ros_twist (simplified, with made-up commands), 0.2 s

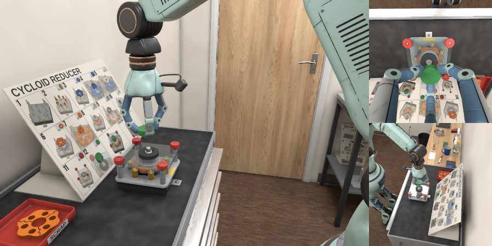R 467 -167 1108, 0 1 -100, 50 86 1, 32, tips 0 -23 145, 21 11 145, -22 13 145. Base. Camera 222 431 1380, 22 -90 -37, -97 -24 0

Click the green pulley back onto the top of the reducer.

twist: {linear: {x: -0.003, y: -0.019, z: -0.035}, angular: {x: -0.03, y: -0.02, z: 0.04}}
gripper: {position: 0.017}
thumb: {thumb_x: 0.000, thumb_y: 0.000, thumb_z: 0.000}
index: {index_x: -0.006, index_y: 0.004, index_z: -0.005}
middle: {middle_x: 0.005, middle_y: -0.004, middle_z: -0.005}
cmd_vel: {linear: {x: 0.000, y: 0.000}, angular: {z: 0.00}}
